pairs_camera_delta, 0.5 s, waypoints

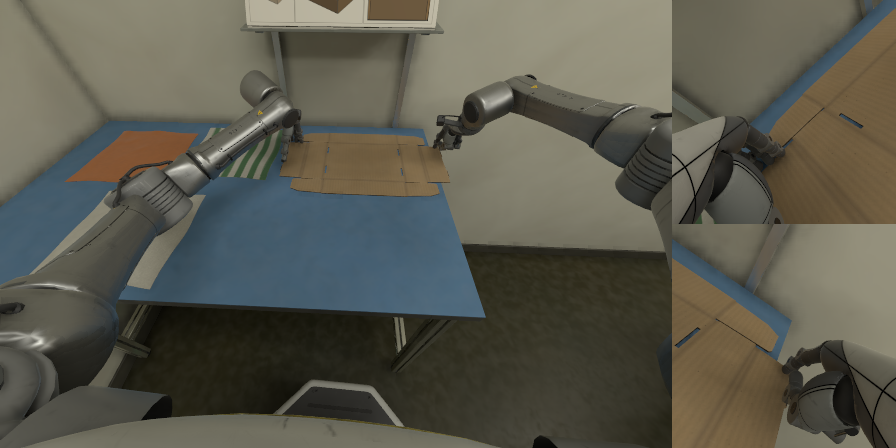R 338 -211 787, -1 67 74, 15 -73 67, 0, tips 27 85 102, 31 119 131, 5 44 71, -11 41 64. L -141 -247 810, -1 68 73, -23 71 -66, 104, tips 9 10 133, 25 -113 135, 6 -114 135, -11 -113 132. Base. Head 5 50. Camera 1285, 0 -64 -77

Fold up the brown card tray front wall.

R: position x=+4 y=+5 z=-3 rotation rx=-0.4 ry=+0.0 rz=+0.0 thumb thumb_x=+0 thumb_y=+0 thumb_z=+0 index index_x=-1 index_y=-2 index_z=+1 middle middle_x=+0 middle_y=+0 middle_z=-1 ring ring_x=+0 ring_y=+0 ring_z=+1 | L: position x=+5 y=+7 z=-3 rotation rx=-0.6 ry=+0.2 rz=+0.1 thumb thumb_x=+0 thumb_y=+0 thumb_z=+0 index index_x=+0 index_y=+0 index_z=+0 middle middle_x=+1 middle_y=+3 middle_z=+1 ring ring_x=+0 ring_y=+0 ring_z=+0 | base forward=+0 left=+0 turn_left=+0.0
